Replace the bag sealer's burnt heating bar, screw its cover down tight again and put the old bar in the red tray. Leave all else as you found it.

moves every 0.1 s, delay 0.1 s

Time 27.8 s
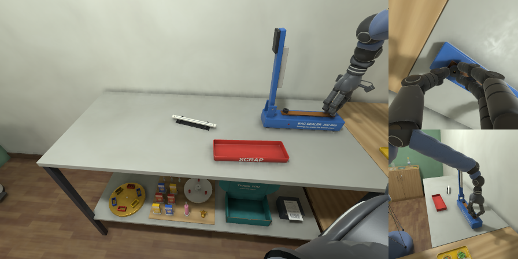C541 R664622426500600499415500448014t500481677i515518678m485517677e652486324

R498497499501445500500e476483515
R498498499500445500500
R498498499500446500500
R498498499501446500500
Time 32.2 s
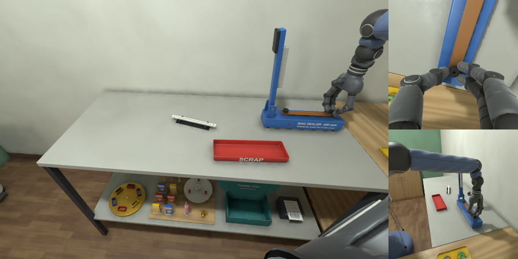C541 R663622425500600500482500598015t500479677i515518678m485517678e668510317

R500497499500450500500i500495499m500497499
R500497500500448500500t500507497i500494498m500496498
R500498500501448500500t500508497m500495498
R500498500501448500500t500510496i500492497m500494498
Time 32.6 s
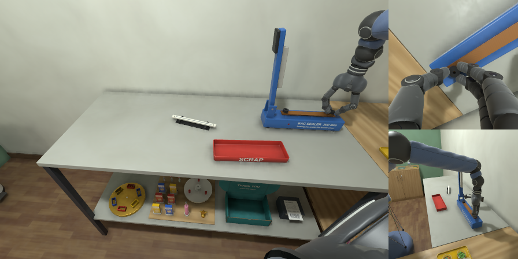C541 R664622425500600499420500560013t500481676i515516678m485517677e664501319

R500497500501448500500m500494498e483479510
R499497500500447499500
R499497500501446499500
R499497500501446500500
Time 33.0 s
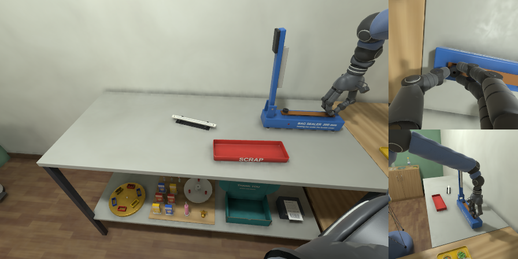C541 R664622425501600499401500485013t500481676i515516678m485516677e657490322

R499497500500446500500
R498497500500446500500
R498497500501445500500
R498497500501445500500
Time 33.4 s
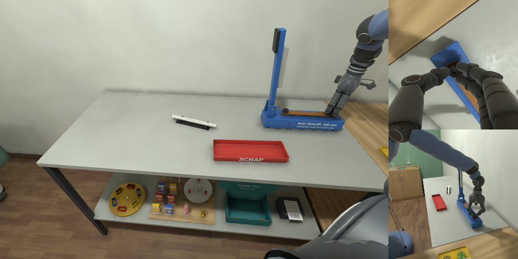C541 R664622426500600499442500418012t500481676i515516678m485516677e648481326

R498498499501445500500
R498498499501445500500
R498497499500446500500e473488518
R498498499500446500500
